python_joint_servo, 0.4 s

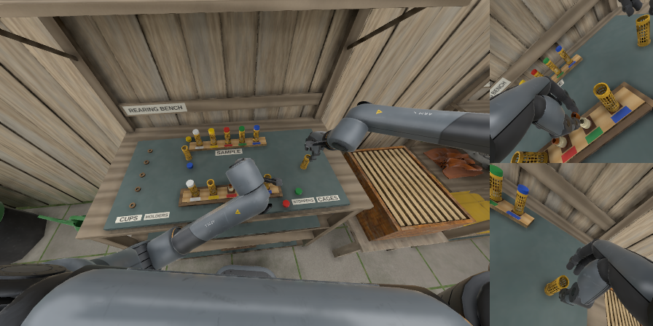R joints 78 80 -93 105 -120 42 -119, 569 -239 116, 0 0 -100, 100 -1 0, 38, tips 17 20 124, 26 74 124, 6 74 125, -13 40 67. L joints 12 15 -54 121 -14 -98 60, 443 9 95, 0 0 -100, -100 -8 0, 0, tips 16 -34 124, 24 -57 125, 6 -45 63, -14 -43 56. Torso joints 734. Base. Head 3 53. Camera 124 4 621, 60 3 -80, 5 -100 0
right.servo_j([1.365, 1.400, -1.623, 1.836, -2.093, 0.741, -2.078])
right.gripper.move(0.038)
right.move_thumb(0.017, 0.020, 0.124)
right.move_index(0.026, 0.074, 0.124)
right.move_middle(0.006, 0.074, 0.125)
right.move_ring(-0.013, 0.040, 0.067)
left.servo_j([0.217, 0.264, -0.937, 2.115, -0.250, -1.712, 1.046])
left.gripper.move(0.000)
left.move_thumb(0.016, -0.034, 0.124)
left.move_index(0.024, -0.057, 0.125)
left.move_middle(0.006, -0.045, 0.063)
left.move_ring(-0.014, -0.043, 0.056)
torso.move(0.734)
base.move(0.000, 0.000, 0.000)
head.move(0.054, 0.924)

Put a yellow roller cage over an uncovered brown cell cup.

right.servo_j([1.354, 1.378, -1.624, 1.823, -2.116, 0.738, -2.058])
right.gripper.move(0.035)
right.move_thumb(0.017, 0.023, 0.123)
right.move_index(0.026, 0.074, 0.125)
right.move_middle(0.006, 0.072, 0.124)
right.move_ring(-0.013, 0.040, 0.066)
left.servo_j([0.213, 0.282, -0.947, 2.119, -0.245, -1.702, 1.061])
left.move_thumb(0.019, -0.042, 0.122)
left.move_index(0.023, -0.050, 0.122)
left.move_ring(-0.013, -0.043, 0.056)
head.move(0.057, 0.924)
